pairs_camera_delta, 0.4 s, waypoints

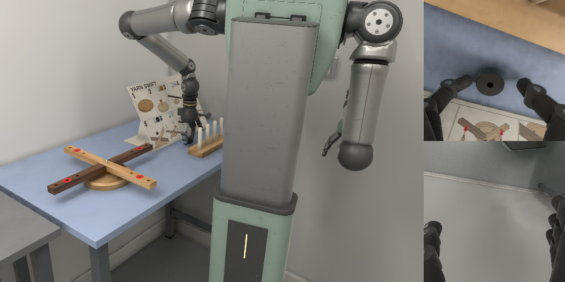R 512 50 1410, -5 92 40, -94 -18 30, 126, tips 0 -75 145, 23 74 147, 0 74 147, -23 74 147. L -100 -12 1600, -5 92 39, -33 36 -87, 54, tips 0 37 145, 23 -101 131, 0 -35 146, -23 -101 130. Base. Camera 1477, 5 -92 -39

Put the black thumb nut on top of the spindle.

R: position x=+0 y=+0 z=+0 rotation rx=-0.4 ry=-0.1 rz=+0.0 | L: position x=+0 y=+3 z=+1 rotation rx=+0.0 ry=+0.3 rz=+0.5 grip=-28 thumb thumb_x=+0 thumb_y=-15 thumb_z=+0 index index_x=+0 index_y=-2 index_z=-2 middle middle_x=+0 middle_y=+16 middle_z=+0 ring ring_x=+0 ring_y=-1 ring_z=-1 | base forward=+0 left=+0 turn_left=+0.0
